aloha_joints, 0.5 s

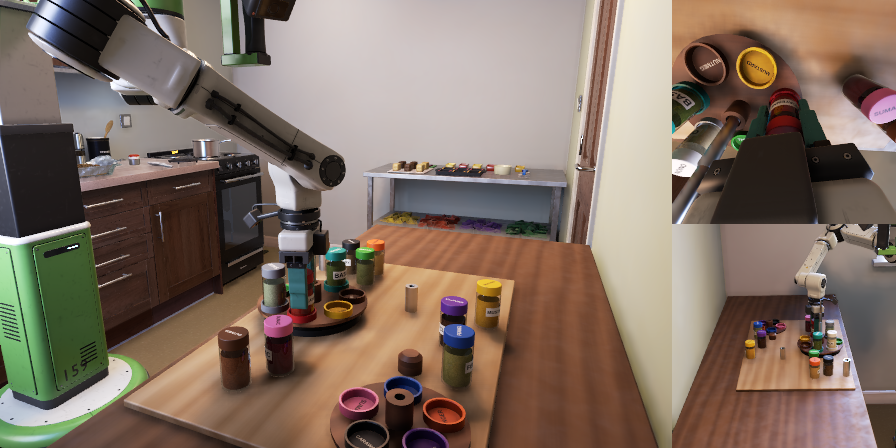R joints 59 96 -122 117 -100 58 -135, 672 -46 81, 2 1 -100, 25 -97 0, 42. Torso joints 480. Base. Camera 1017 -684 386, -39 89 -24, 92 40 -1
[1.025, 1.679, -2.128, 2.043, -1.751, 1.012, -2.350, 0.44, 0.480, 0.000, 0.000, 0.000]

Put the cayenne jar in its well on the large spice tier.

[1.027, 1.675, -2.131, 2.044, -1.762, 1.005, -2.346, 0.58, 0.480, 0.000, 0.000, 0.001]
